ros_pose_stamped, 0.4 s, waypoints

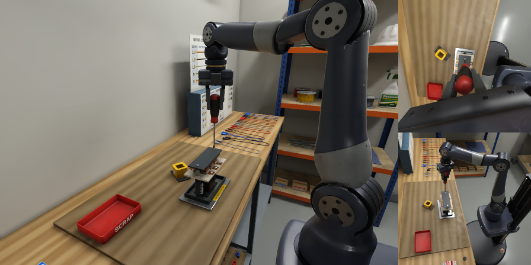R 442 -186 316, 0 0 -100, -93 -37 -1, 33. Base. Camera 194 477 489, 39 -85 -36, -91 -42 -1
pose: {position: {x: 0.4416, y: -0.1864, z: 0.3164}, orientation: {x: -0.829, y: 0.560, z: -0.001, w: 0.003}}
gripper: {position: 0.0328}
base: {forward: 0.0000, left: 0.0000, turn_left: 0.000}

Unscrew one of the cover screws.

pose: {position: {x: 0.4411, y: -0.1873, z: 0.3205}, orientation: {x: -0.825, y: 0.565, z: 0.000, w: 0.004}}
gripper: {position: 0.0000}
